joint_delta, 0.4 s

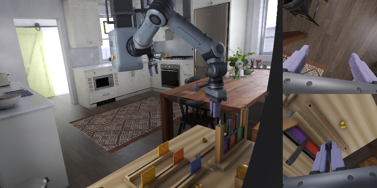R joints 7 117 -47 105 -46 17 103, 261 -636 175, 0 0 -100, 7 100 0, 12. L joints -15 105 6 131 -65 5 -97, 347 388 219, 10 -9 -99, -79 -61 -2, 94. Torso joints 599. Base. Camera -281 -1336 520, 26 93 -26, 95 -29 -8

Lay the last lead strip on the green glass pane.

R369514660391458589314488 L502500500500499501500500 T499 B500500500
